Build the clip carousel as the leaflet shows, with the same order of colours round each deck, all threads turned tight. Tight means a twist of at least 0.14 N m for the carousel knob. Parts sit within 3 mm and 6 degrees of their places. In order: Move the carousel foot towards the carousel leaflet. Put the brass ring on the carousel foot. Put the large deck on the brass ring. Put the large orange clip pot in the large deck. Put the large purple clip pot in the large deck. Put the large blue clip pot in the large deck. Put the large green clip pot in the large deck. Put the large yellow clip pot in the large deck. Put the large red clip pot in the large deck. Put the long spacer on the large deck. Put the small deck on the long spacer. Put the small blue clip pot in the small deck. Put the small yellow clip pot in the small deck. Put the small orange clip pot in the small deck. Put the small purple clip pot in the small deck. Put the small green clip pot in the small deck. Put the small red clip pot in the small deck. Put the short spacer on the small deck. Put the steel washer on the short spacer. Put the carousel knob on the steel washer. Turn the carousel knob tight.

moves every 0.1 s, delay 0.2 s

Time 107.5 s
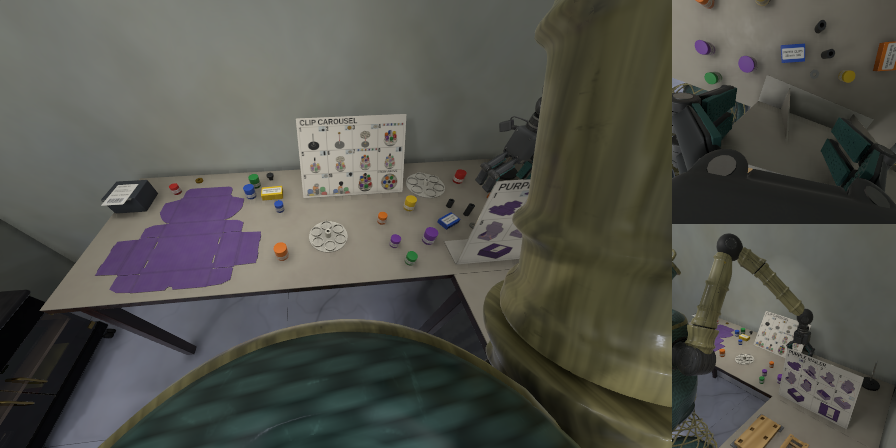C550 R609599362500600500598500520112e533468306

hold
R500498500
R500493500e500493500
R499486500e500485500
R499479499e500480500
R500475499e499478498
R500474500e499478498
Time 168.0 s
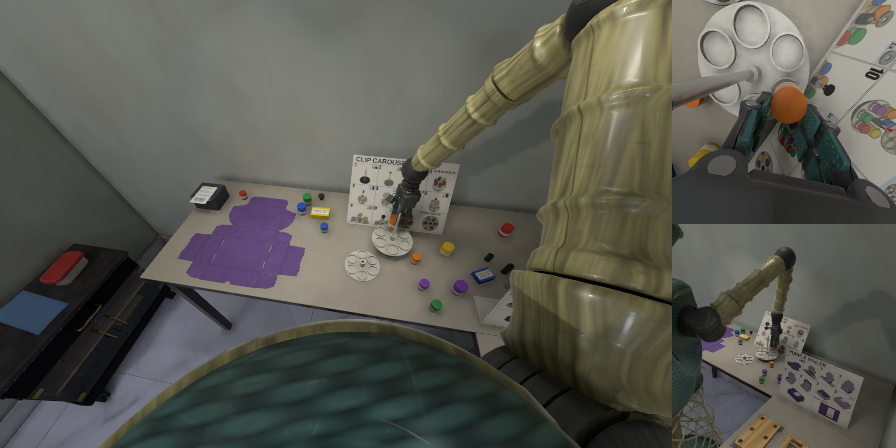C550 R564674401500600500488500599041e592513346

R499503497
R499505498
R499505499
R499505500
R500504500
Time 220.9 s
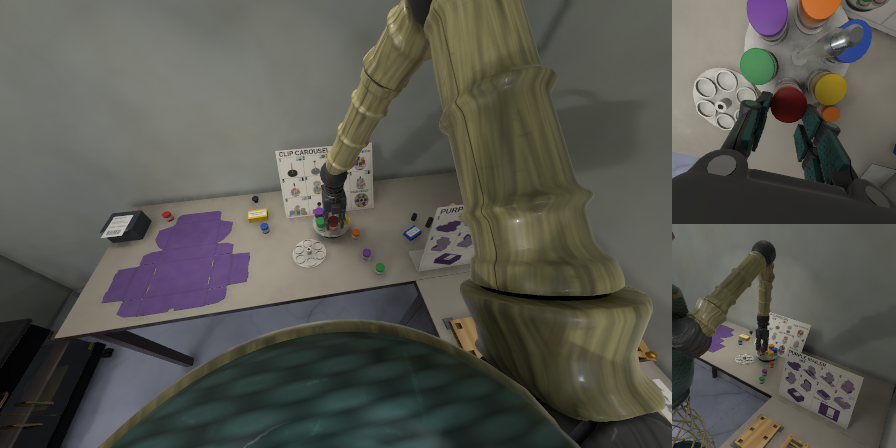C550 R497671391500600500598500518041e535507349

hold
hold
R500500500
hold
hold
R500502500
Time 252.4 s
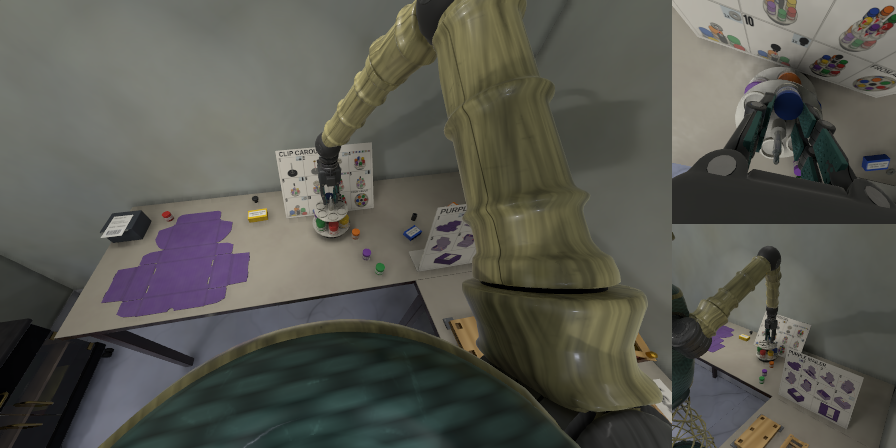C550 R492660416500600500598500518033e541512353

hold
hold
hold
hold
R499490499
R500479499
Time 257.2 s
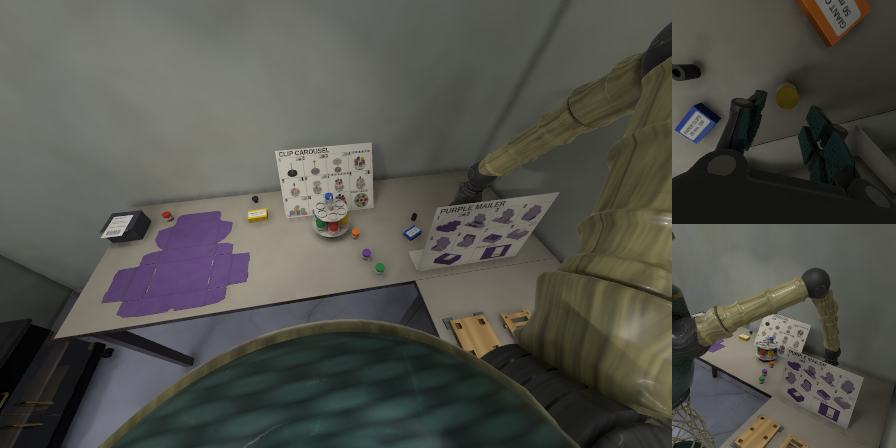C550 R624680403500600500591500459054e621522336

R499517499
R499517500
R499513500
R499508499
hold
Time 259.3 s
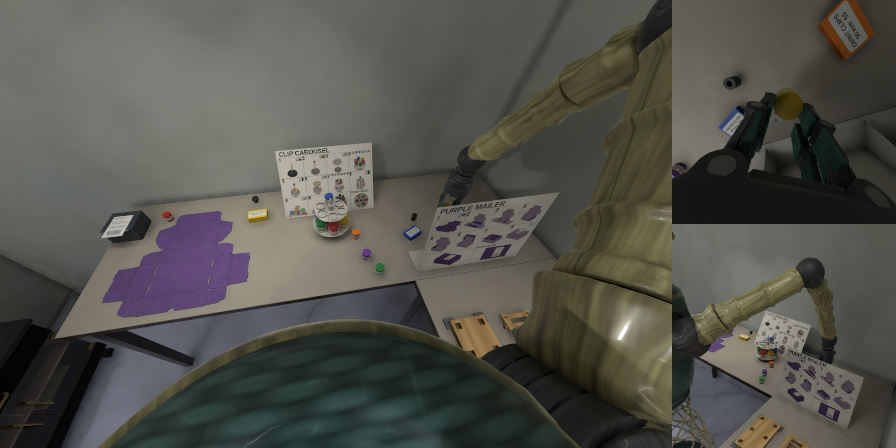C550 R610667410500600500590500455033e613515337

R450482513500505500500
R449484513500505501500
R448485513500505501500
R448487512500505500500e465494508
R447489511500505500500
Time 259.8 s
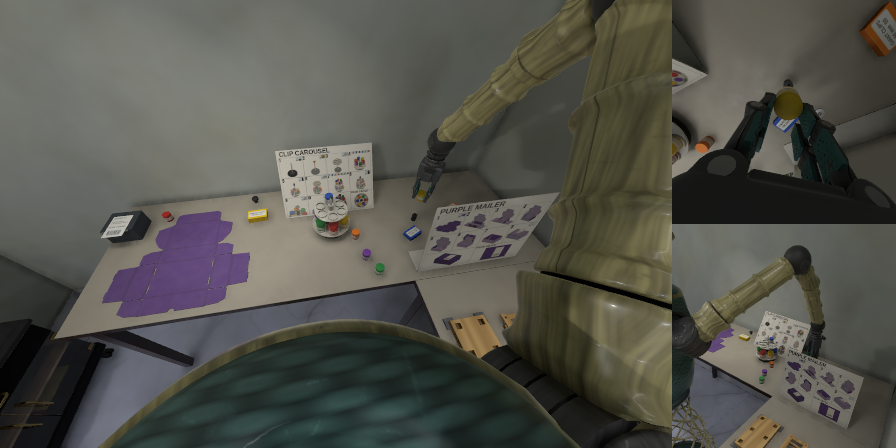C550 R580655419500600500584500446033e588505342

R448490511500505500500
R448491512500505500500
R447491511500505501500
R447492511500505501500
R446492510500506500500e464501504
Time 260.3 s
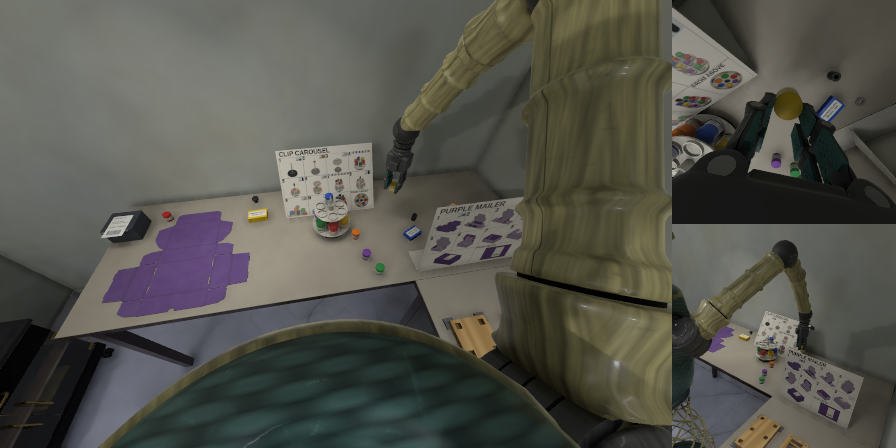C550 R551650425500600500578500438033e567503346

R446492508500506500500
R446492505501505500500
R447492501501505500500
R446492496500506500500
R446493491500506501500
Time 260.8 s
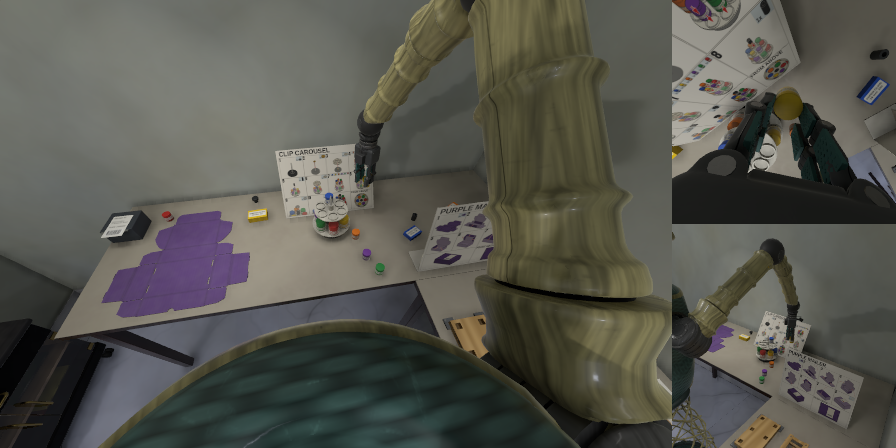C550 R522646429501600500571500430033e546503347

R449493484500506501500e467493490
R452493478500505500500e469491488
R454496474500505500500
R456500474500505500500
R460508476500505500500
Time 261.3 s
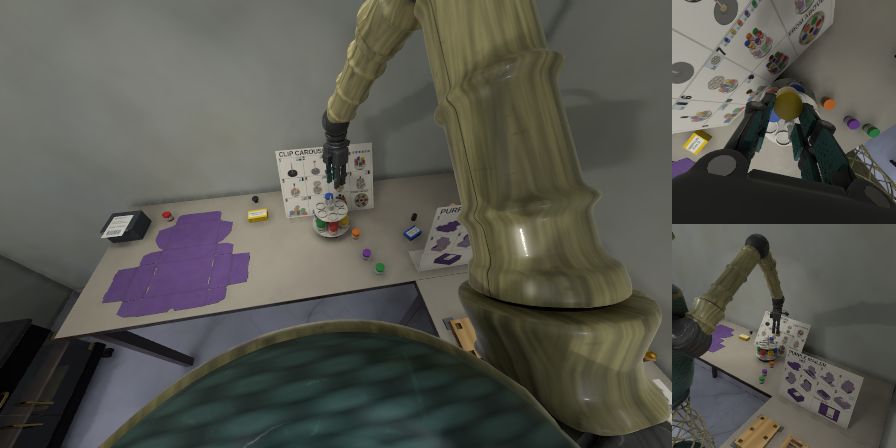C550 R494643420501600500563500423033e526500341

R467515480500504500500
R479522486499502501500
R490526493
R497523498
R499516500
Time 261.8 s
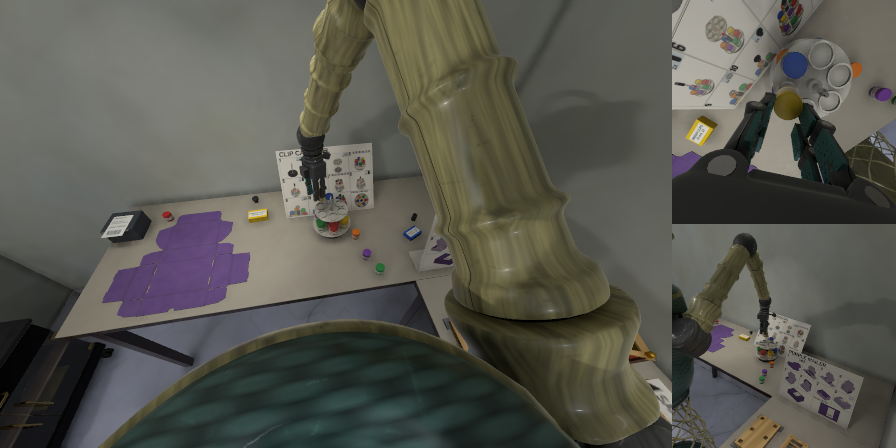C550 R479651411500600500559500419033e514501339

R499508499
hold
R501499500
hold
hold
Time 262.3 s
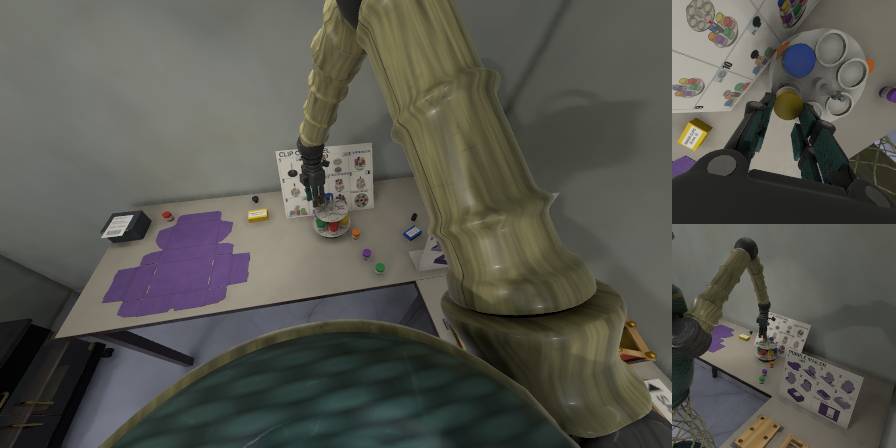C550 R479657410500600500559500419033e512506342

hold
R501502500
R503505500
R503507500
R501507500
R500505500
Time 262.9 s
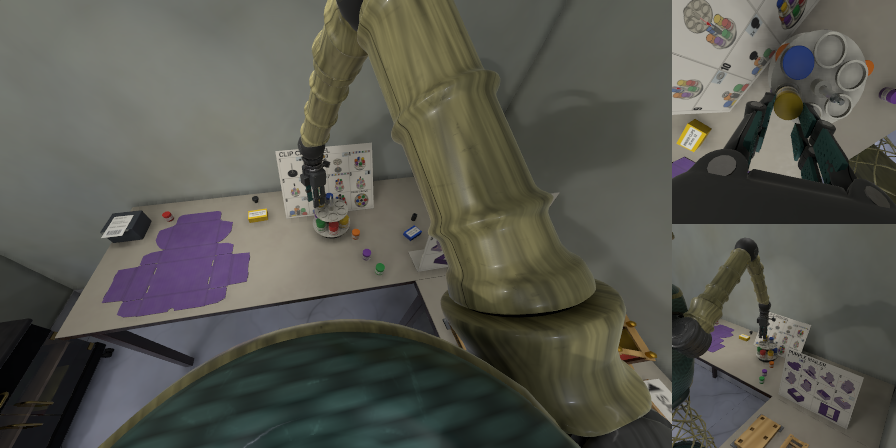C550 R479658410500600500559500419033e512507342

hold
hold
hold
R500499499500501500510
R500499499500501500508
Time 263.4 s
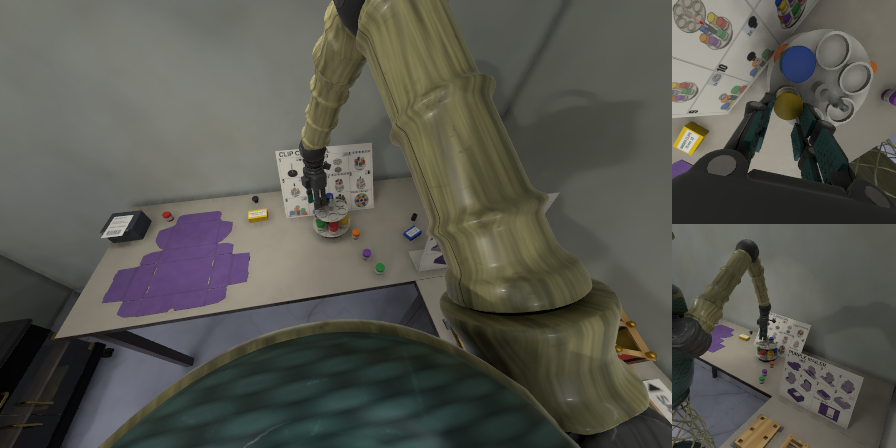C550 R480660410500600500559500419033e512508343

R500500500
hold
hold
hold
R500489500
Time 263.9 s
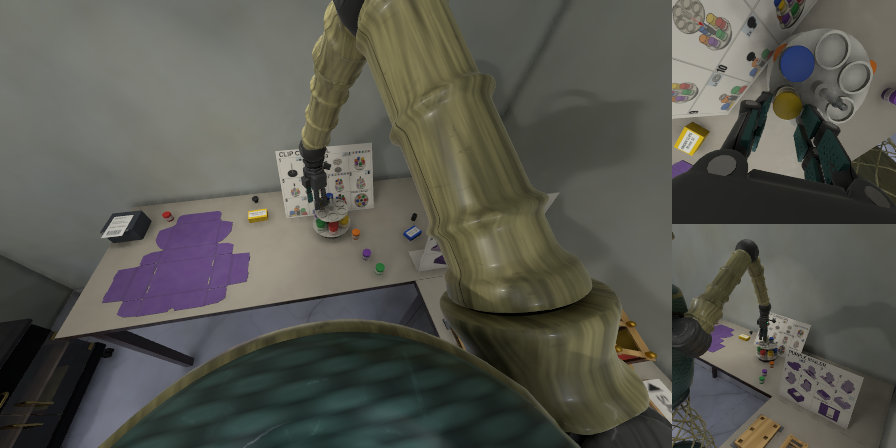C550 R480660410500600500558500419041e512508343

R500480498500499500500
R504479492501494500500e512483491
R509484486500488500513e517483493
R513493482500484500500e518486496
R514501480500482500500
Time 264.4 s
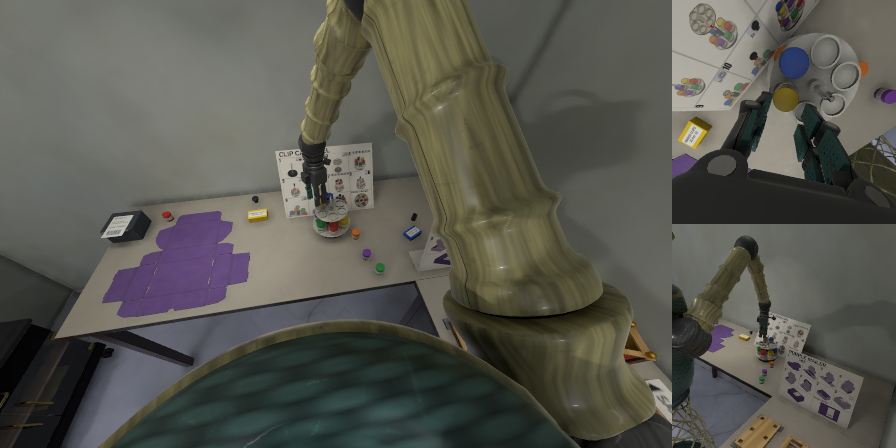C550 R481653409500600500561500421041e514503340

R514506478499481500500
R514507478500481500500
R515508478500482500500
R515509478500482500500
R515510479499481500500
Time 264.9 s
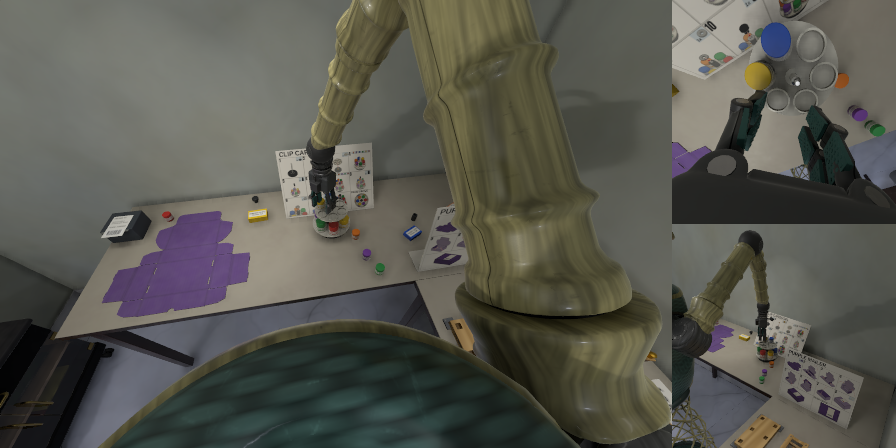C550 R489654397500600501586501449054e525497339

R515510480499481499500
R515510482500482500500
R515509484500482500500
R516509486500481500500
R517509488500481500500
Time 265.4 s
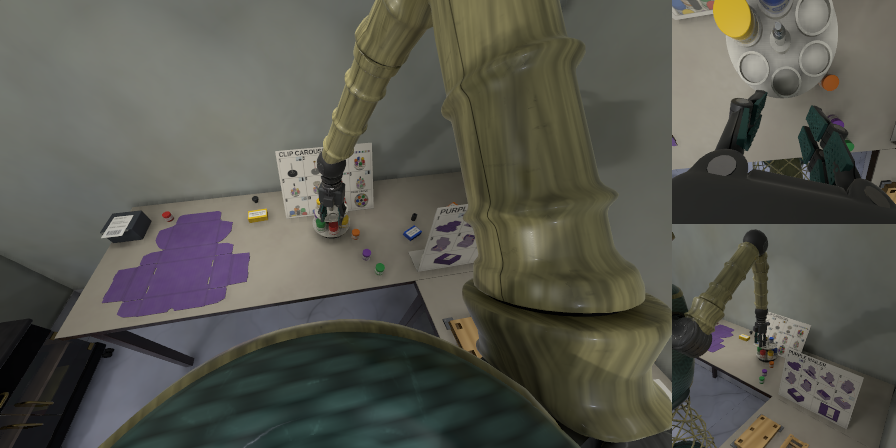C550 R497660386500600500598500482054e533496340

R517508492500482500500e520504506
R518508495500482500500
R518508499500481500500
R519507502500481499500
R520506507500482499500
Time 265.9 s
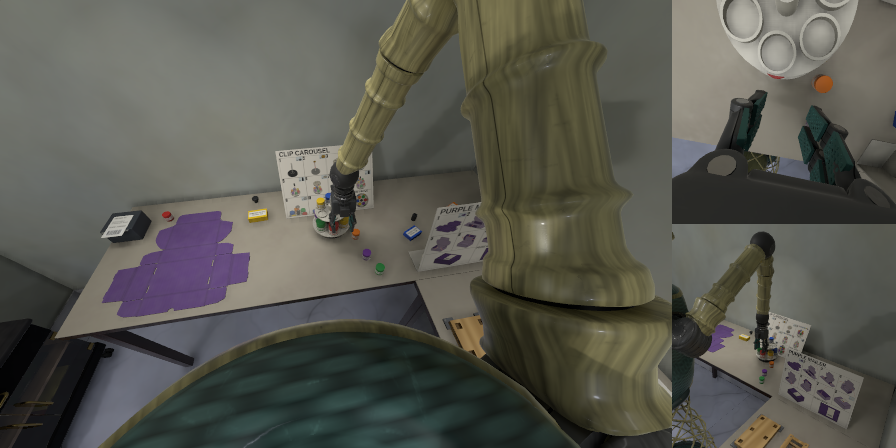C550 R507665381500600500598500518054e543499344

R520507512500482500500
R520509516500481500500
R521511517500482500500
R518516515500484500500
R514522511500487500500
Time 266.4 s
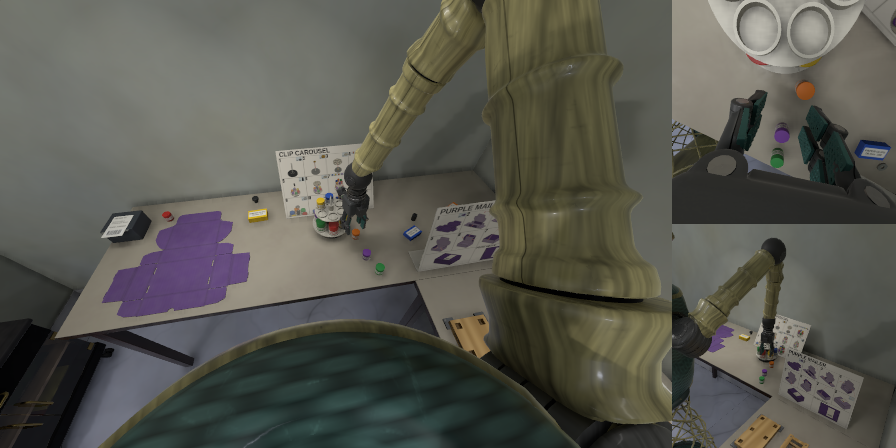C550 R518669387500600500586500552054e558505349

R508522507500493500500e506520512
R503518502e498513508
R500510500e495507504
Re497501501
hold
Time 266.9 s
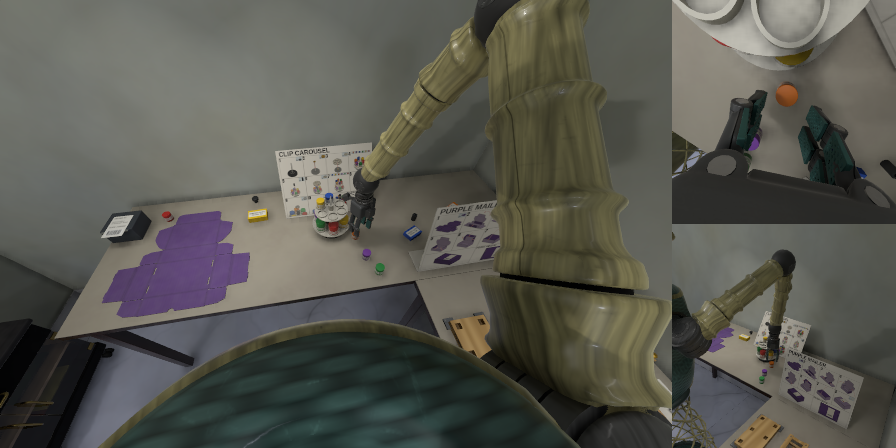C550 R523679391500600499576501564054e562514354

hold
hold
R499506499
R498513499
R499517500
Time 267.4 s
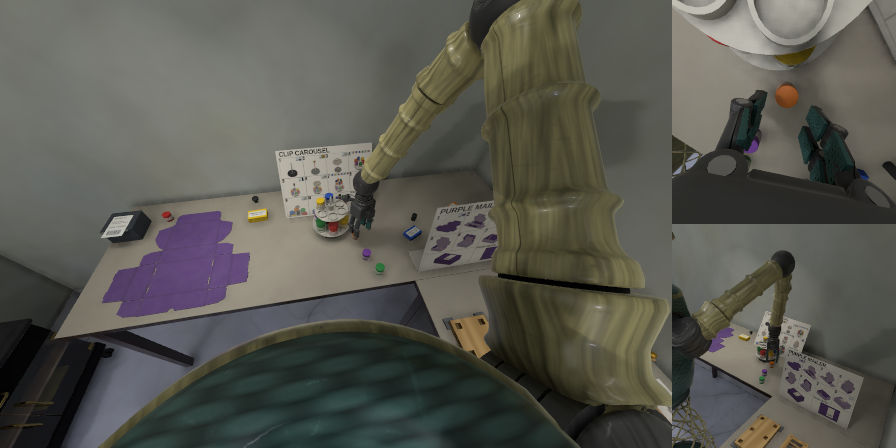C550 R523681392500600500577500564054e561515355

R499517500
R500513500
R500509500
R500504500
hold
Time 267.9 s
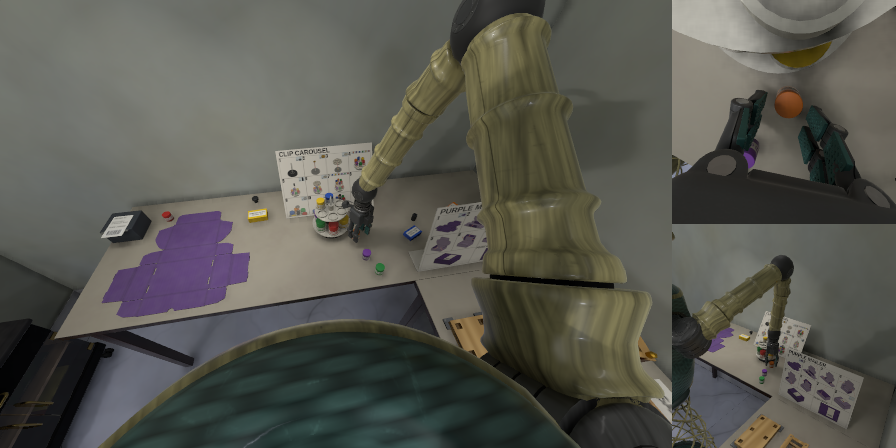C550 R523688391500600500577500564054e558520358

hold
R500499499500499500475
hold
R500500500
hold
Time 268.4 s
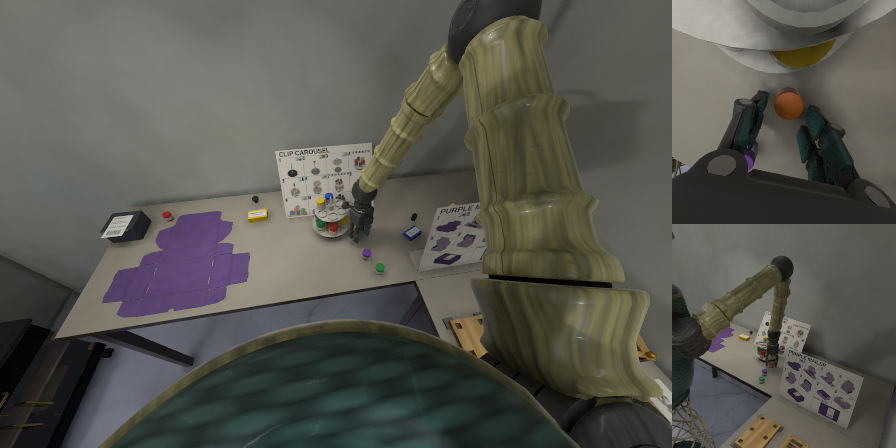C550 R523689391500600500576500565040e557521358

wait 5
R500501500
hold
hold
R500491500
R500479500e509485491
R499465501e516476486
R498455502500498500500e521472482
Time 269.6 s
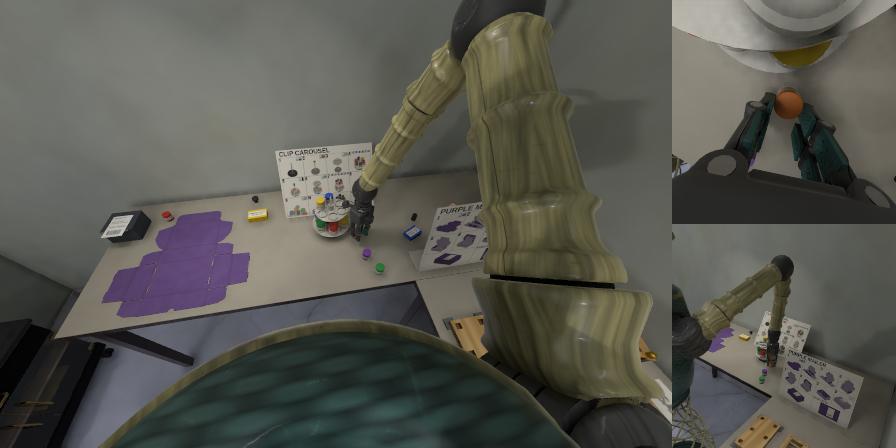C550 R523686391500600500576500565033e558520357

R495449507500495500500e525472480
R492449512500493500500e526478482
R487452519500489500500e525486487
R484458524500485500500e520495493
R482468528500482500500e514504500
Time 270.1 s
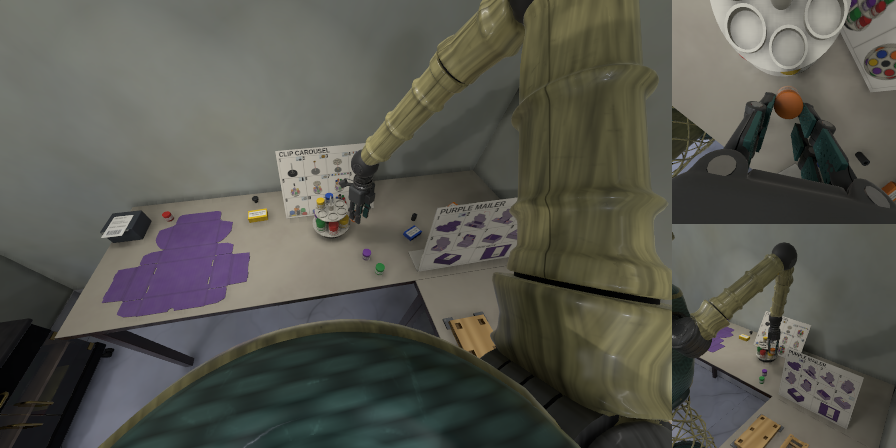C550 R520661396500600500570500571033e569506348

R481477530500481500500e508511506
R481488530500481500500e502516510
R482497527500483500500e497519513
R487511519500488500500e494520514
R492521511501493500500e493519513
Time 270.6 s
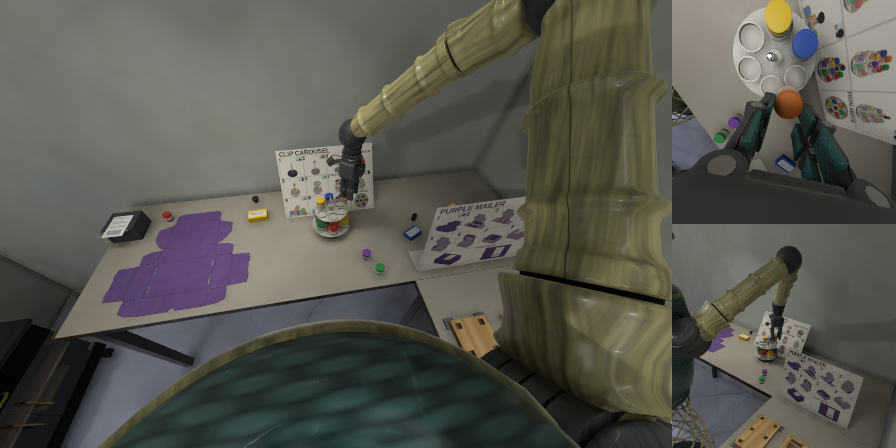C550 R511647411500600500542500591033e576508348

R497522504e494514509
R499516500
R500508499
hold
R500499500500499500500
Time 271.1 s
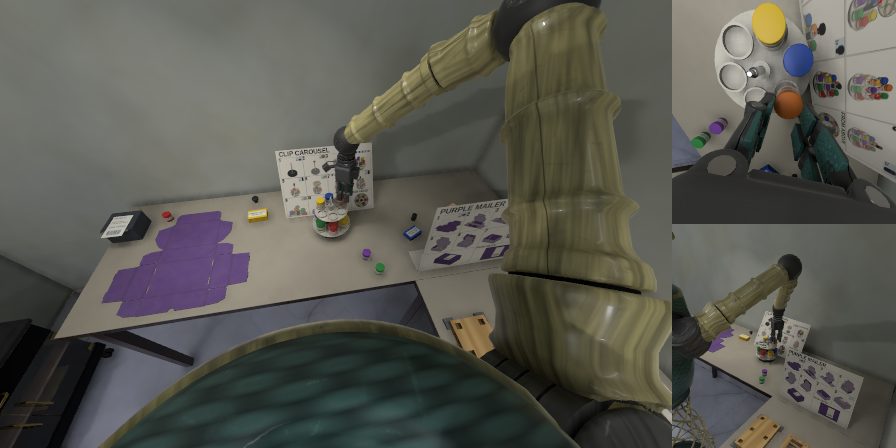C550 R508656415500600500534500594033e572517354

hold
hold
hold
R498502498
R497503498
R498504498
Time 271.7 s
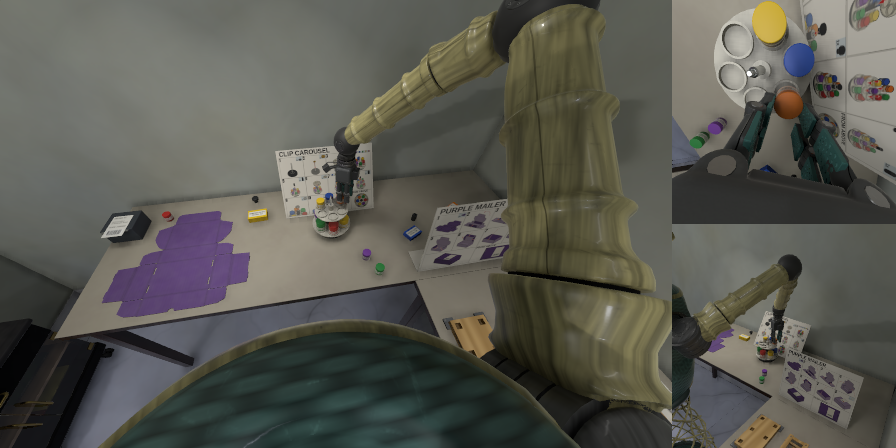C550 R508656415500600500533500594033e572517354

R499505499
R499505499
R499504500
hold
R500501500
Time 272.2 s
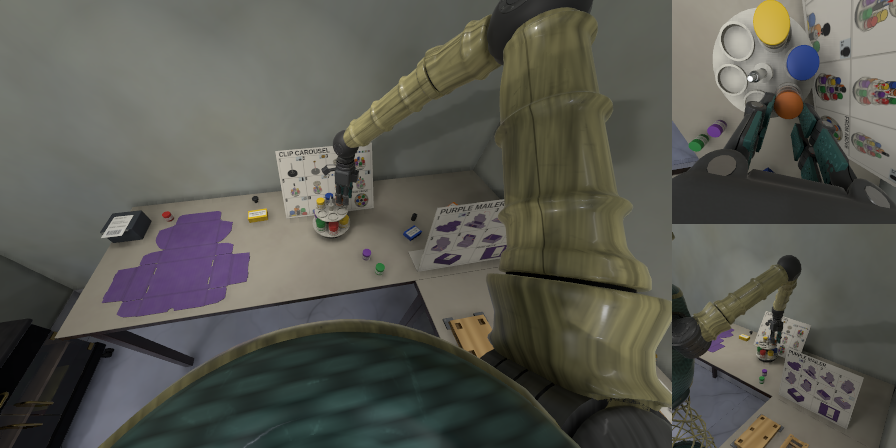C550 R507659414500600500533500594033e571519355

hold
hold
R499500500500500500510
R499500499500500500508
hold
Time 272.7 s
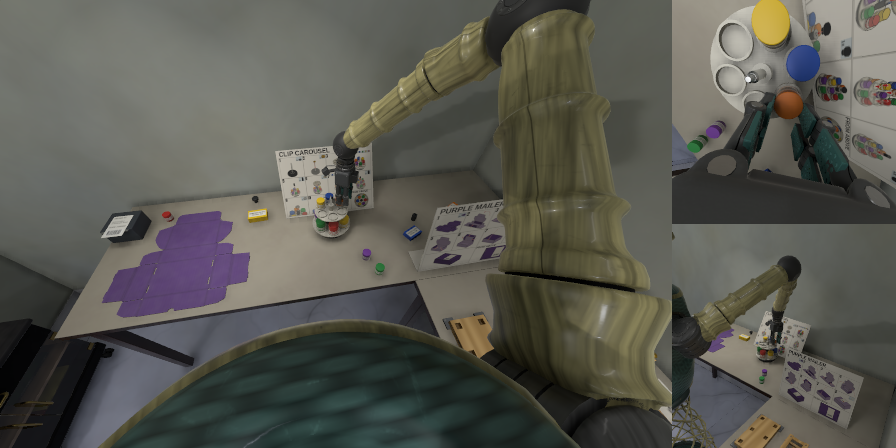C550 R507660415500600500533500594033e571519356

R500499500
hold
hold
hold
R500490500
R501483497500501500513
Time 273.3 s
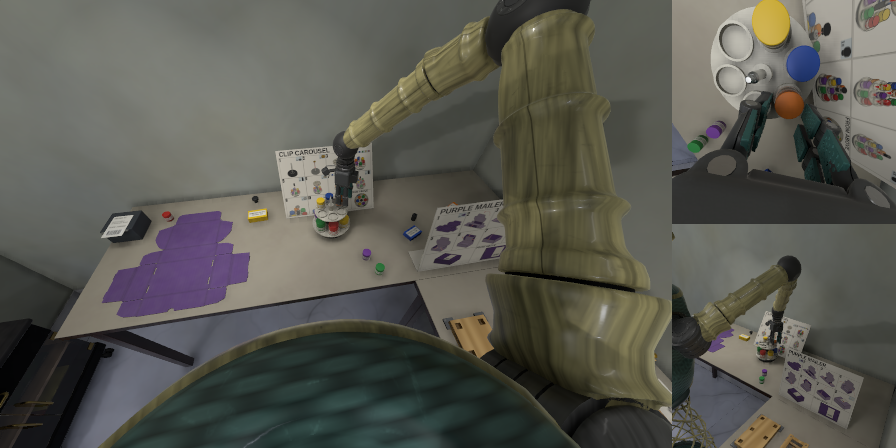C550 R507660415500600500533500594041e571519356

R507486484500506500500
R514496470500511500500
R519505461500515500500e505479486
R522512456500517500500
R523515455499517500500
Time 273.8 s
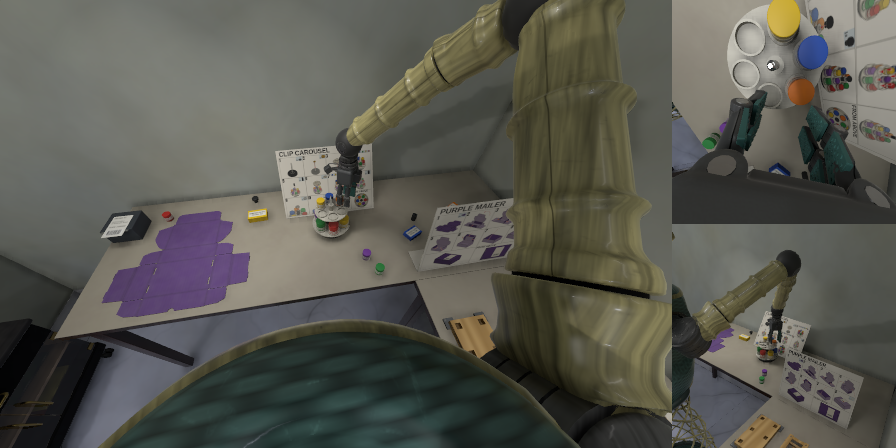C550 R511655406500600501544499590054e573509350

R522515456499517500500
R521516457499516500500
R520517458500515499500e479487494
R520519460500515499500e474491496
R518520463499514500500e469496499
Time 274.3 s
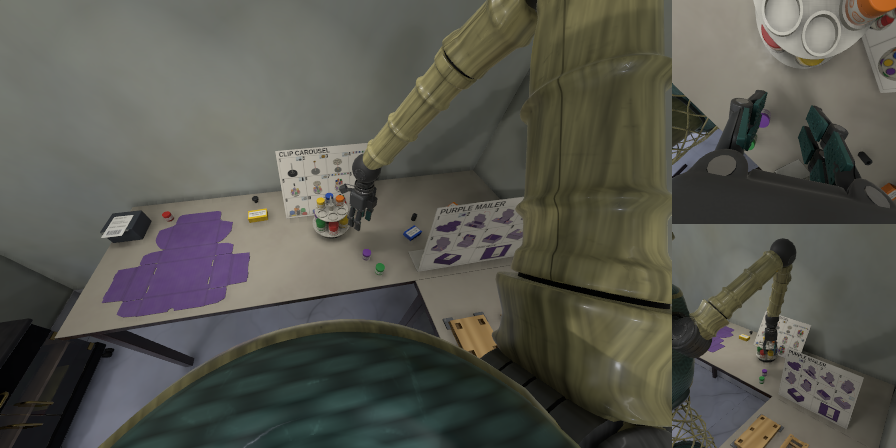C550 R522663384499600500568500574054e568501345

R515523470499511500500e466503504
R511525477499509499500e466509508
R506523487e473513510
R502517496500501500500e482512509
R500509500e492508506
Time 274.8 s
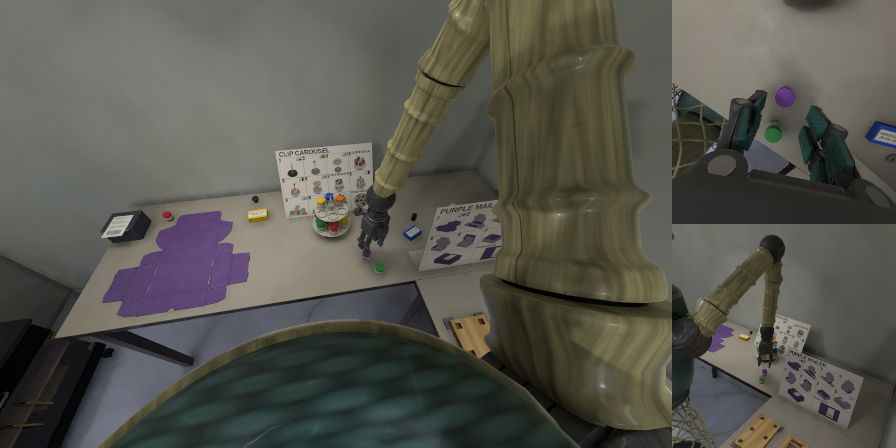C550 R532676365500600500584500555054e549502347

R500503500e497503502
Re500501500
hold
hold
R499506500
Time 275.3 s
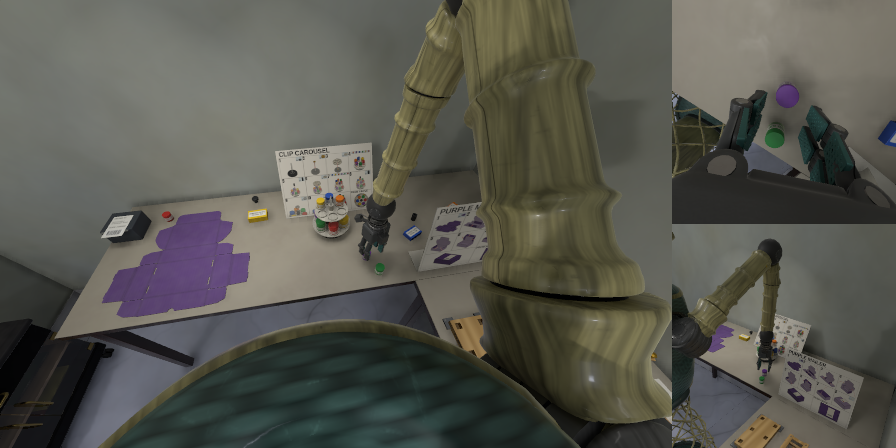C550 R532680365500600500584500555054e546504348

R499513500
R499517500
R500517500
R500514499
R500509499
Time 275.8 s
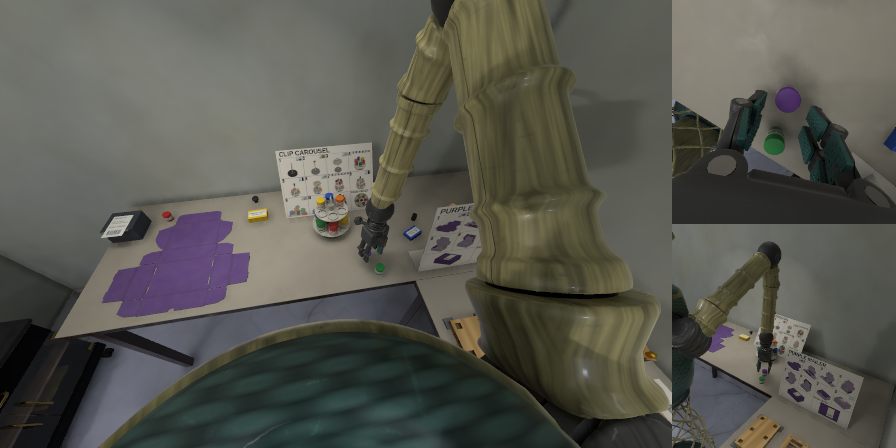C550 R532685365500600500584500555054e543508350

hold
hold
hold
R500500500500500500475
hold
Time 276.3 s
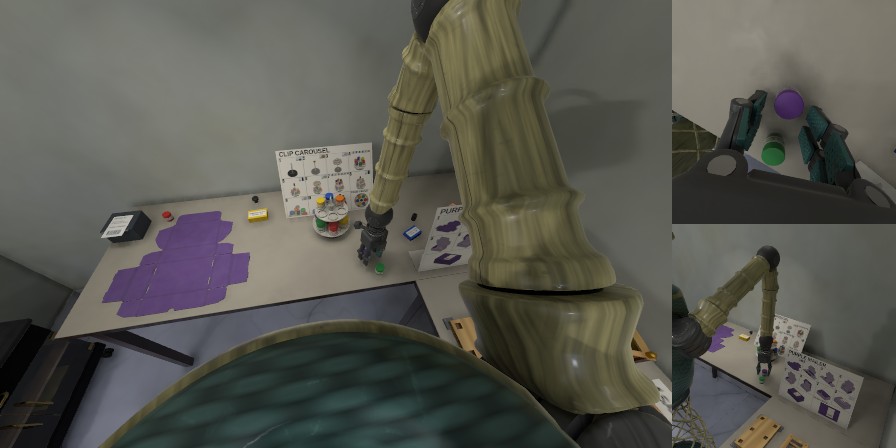C550 R532689365500600500584500555054e539512353

hold
hold
hold
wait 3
R499490500
R499479500
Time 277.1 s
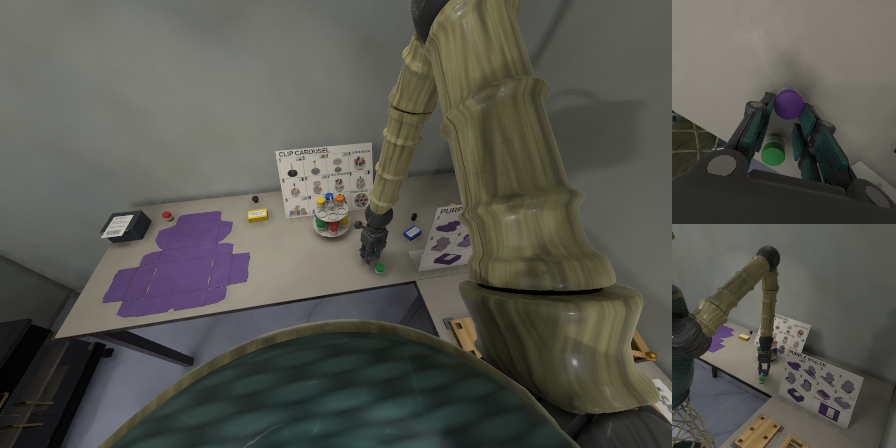C550 R532689365500600500584500555033e539512353

R497467502500501500500
R493460504500503500500e531470480
R484458510500505500500e531472480
R476460516500507500500
R469464522499509500500
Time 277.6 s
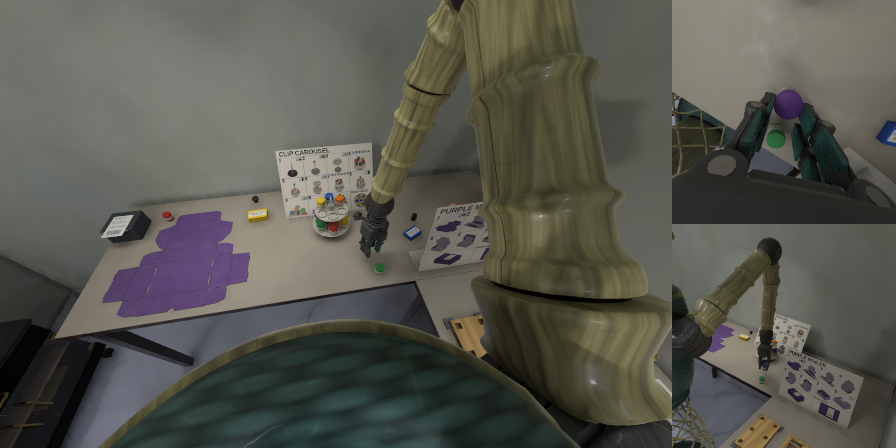C550 R530676366500600500585500553033e548501346

R464470524499510500500
R461476526500511500500
R459480527501512500500
R457483528500512500500
R457486528500512501500
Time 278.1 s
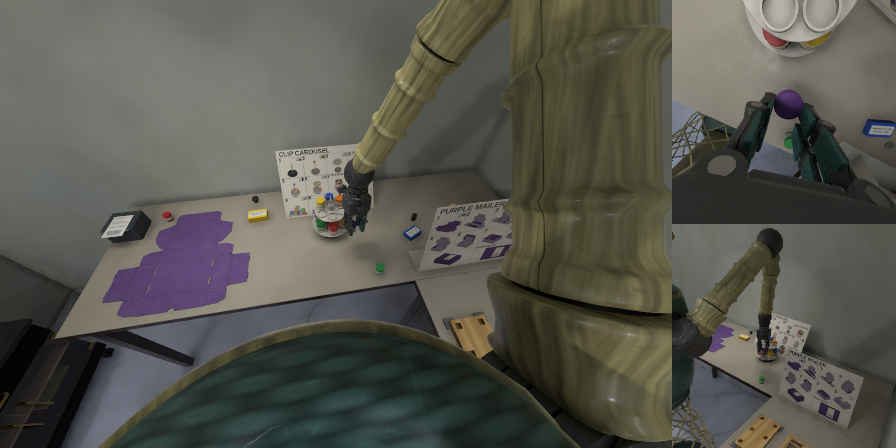C550 R513658378500600500593500537033e552493339

R459489528501512501500e479508505
R462493526501512500500
R470501520500509500500
R480510513500505501500
R491514506501503501500
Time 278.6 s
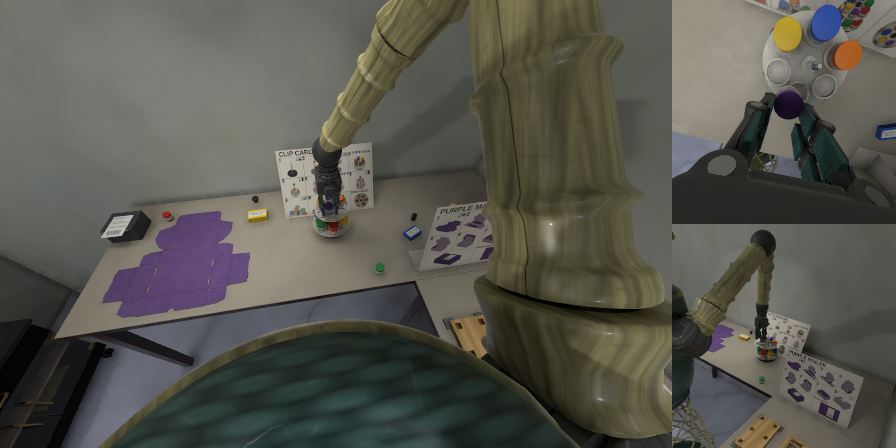C550 R489650394501600500599499513033e538498342

R499513502
R501507499
hold
R500500500
R500500500
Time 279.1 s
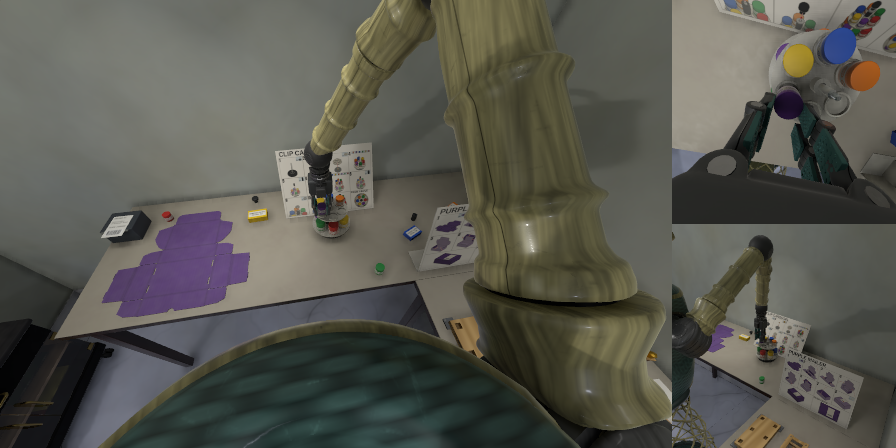C550 R485656396500600500600500509033e534501345

hold
hold
R500502501
R501504502
R501506501
R500506500
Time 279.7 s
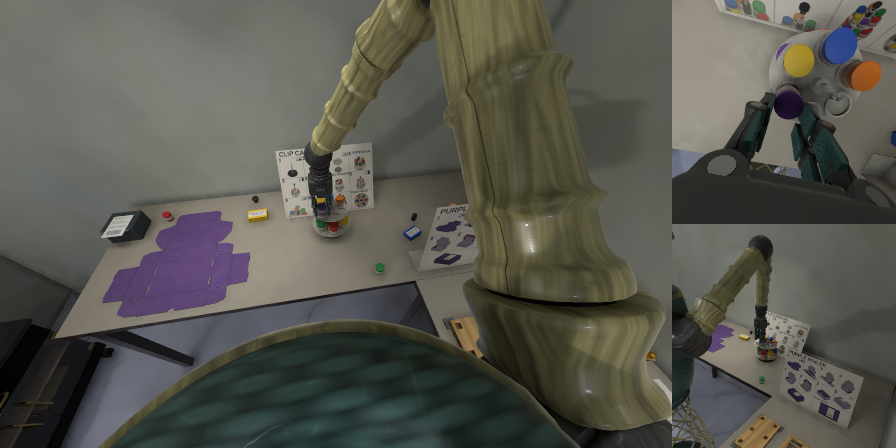C550 R485657397500600500600500509033e534502345

R500505499
R500504499
R500503500
hold
hold
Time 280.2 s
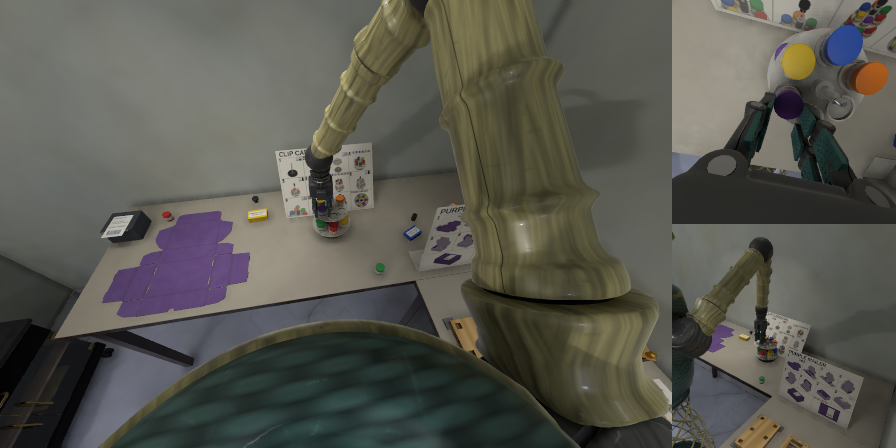C550 R486660397500600500600500509033e533504346

hold
R500499499500500500510
R500499500500500500508
R500500500
hold
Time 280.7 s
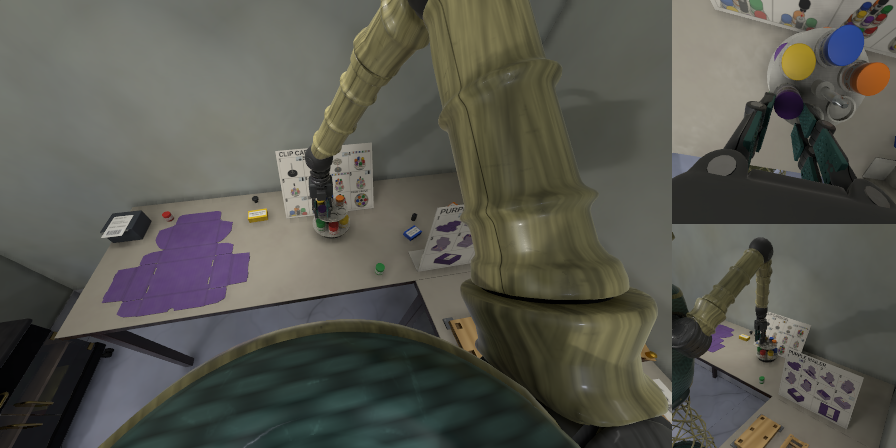C550 R486660397500600500600500509039e533504346

hold
hold
R499489500
R502481498500499500513
R514485488500494500500
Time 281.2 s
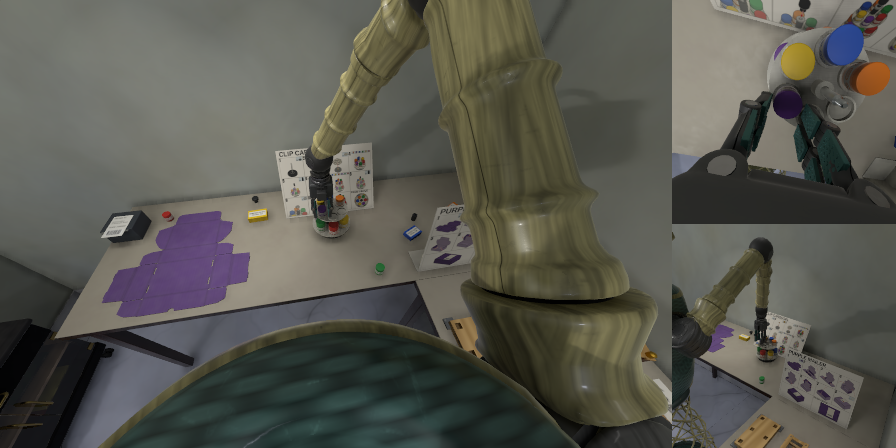C550 R486659397500600500600500509041e533504346

R528496477500489500500e524487493
R537506470500486500500e527490495
R540512468500484500500
R541514467499484500500
R541515467499484499500
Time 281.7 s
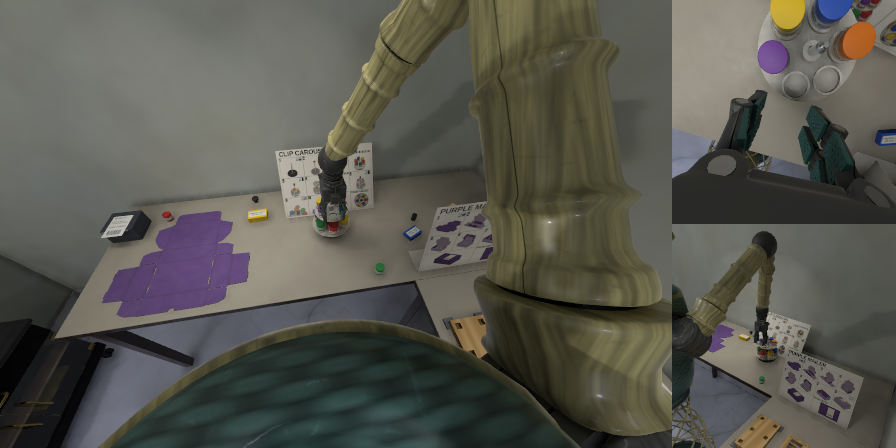C550 R498656387500600501596500527054e542497342

R540515467500484499500
R540515467500484500500
R540514467500484500500
R541515467500484499500
R540515467499484499500
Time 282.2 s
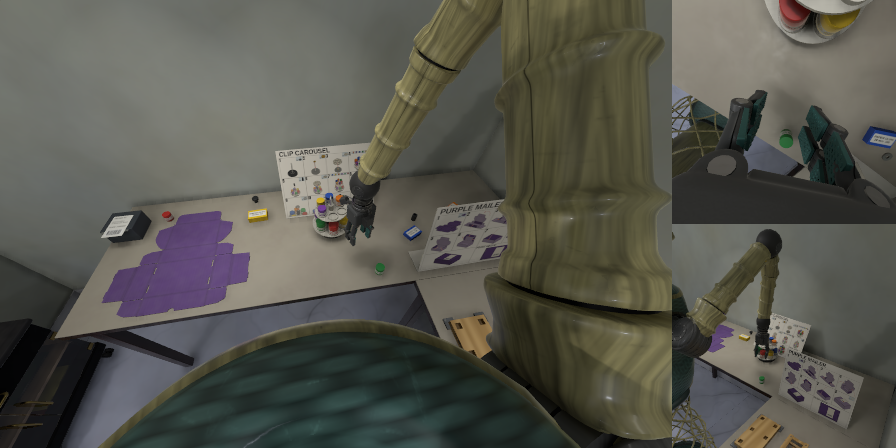C550 R523666367499600501582500558054e552494340

R537516469499485499500
R534518473500487500500
R528519477500489500500
R516518487500494499500
R506516495500498499500
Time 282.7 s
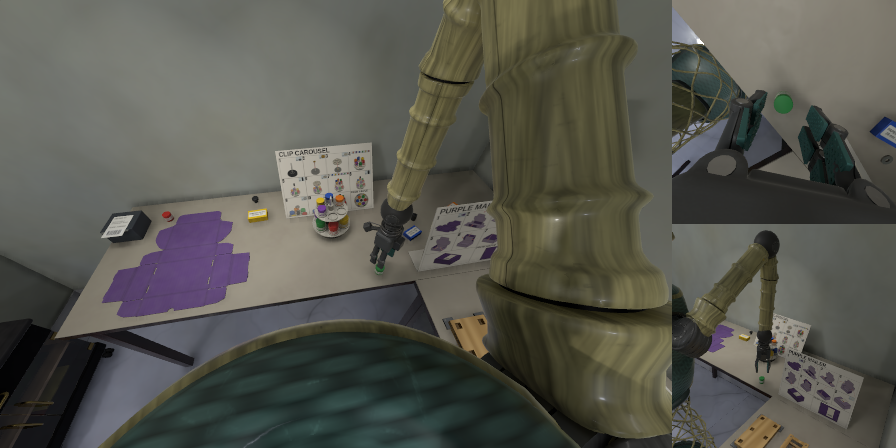C550 R541674352499600500565501576054e547496342

R501510499
hold
hold
hold
hold
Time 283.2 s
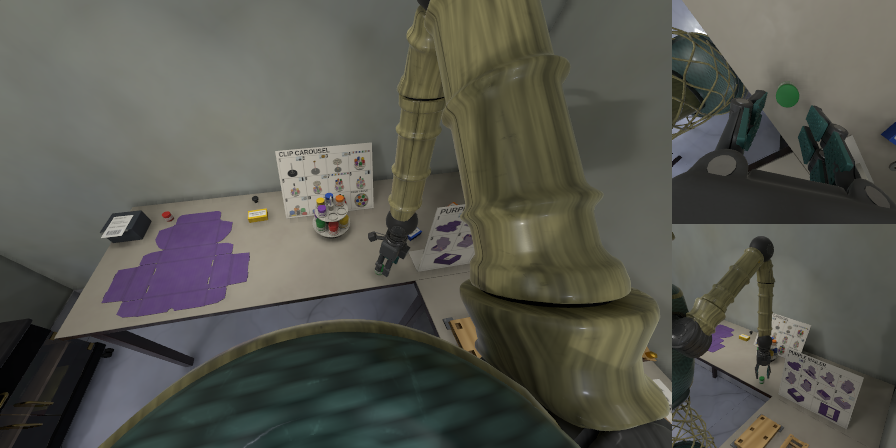C550 R544680350500600500562500578054e535502345

R499507500e488508503
R499513500e479515507
R499517501e478519509
R499517501
R500514500
